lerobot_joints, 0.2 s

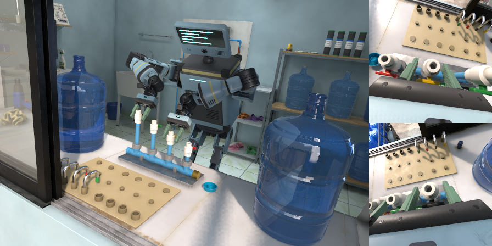R joints 131 25 -113 98 59 -63 87, 638 -102 235, 67 0 -75, -1 -100 0, 60. L joints 131 20 -123 97 55 -55 95, 637 99 175, 66 0 -75, 0 -100 0, 60. Torso joints 425. Base. Camera 1628 699 608, -84 -45 -29, -50 86 10
{"right_j1.pos": 131.4, "right_j2.pos": 24.5, "right_j3.pos": -113.4, "right_j4.pos": 98.0, "right_j5.pos": 59.1, "right_j6.pos": -62.6, "right_j7.pos": 86.7, "right_grip.pos": 54, "left_j1.pos": 130.7, "left_j2.pos": 20.3, "left_j3.pos": -123.3, "left_j4.pos": 96.5, "left_j5.pos": 55.1, "left_j6.pos": -54.9, "left_j7.pos": 94.8, "left_grip.pos": 54, "t1.pos": 425.1, "forward.pos": 0.0, "left.pos": 0.0, "turn_left.pos": 0.0}

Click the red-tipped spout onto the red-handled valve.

{"right_j1.pos": 131.5, "right_j2.pos": 24.7, "right_j3.pos": -113.3, "right_j4.pos": 98.6, "right_j5.pos": 59.2, "right_j6.pos": -62.9, "right_j7.pos": 86.8, "right_grip.pos": 54, "left_j1.pos": 130.8, "left_j2.pos": 20.4, "left_j3.pos": -123.2, "left_j4.pos": 96.8, "left_j5.pos": 55.3, "left_j6.pos": -55.2, "left_j7.pos": 94.7, "left_grip.pos": 54, "t1.pos": 425.4, "forward.pos": -0.2, "left.pos": -0.1, "turn_left.pos": 0.0}
